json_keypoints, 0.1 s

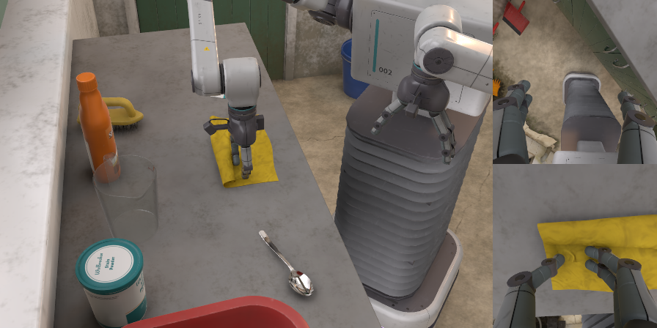R 540 -228 19, -1 0 -100, -71 -70 1, 30, tips 0 -24 145, 12 23 146, -12 23 147. L 436 105 163, 0 0 -100, 0 -100 0, 126, tips 0 75 145, 12 -74 147, -12 -74 147. Camera 1332 312 843, -63 -42 -65, -55 83 -1
{"right": {"points": [540.9, -227.3, 138.5, 557.7, -210.2, 18.3, 522.3, -245.0, 18.7], "thumb": [0.0, -23.8, 145.4], "index": [11.5, 22.8, 146.5], "middle": [-11.5, 23.0, 146.5]}, "left": {"points": [436.4, 105.0, 282.9, 436.5, 31.7, 163.1, 436.4, 177.8, 162.8], "thumb": [0.0, 75.1, 145.4], "index": [11.5, -74.0, 146.6], "middle": [-11.5, -74.0, 146.6]}}

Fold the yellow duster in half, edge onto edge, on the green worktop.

{"right": {"points": [538.5, -229.3, 139.2, 552.0, -215.5, 19.0, 523.1, -243.8, 19.3], "thumb": [0.0, -18.8, 145.4], "index": [11.5, 17.8, 146.5], "middle": [-11.5, 18.0, 146.5]}, "left": {"points": [436.7, 105.0, 282.8, 436.7, 31.8, 162.9, 436.6, 177.9, 162.7]}}
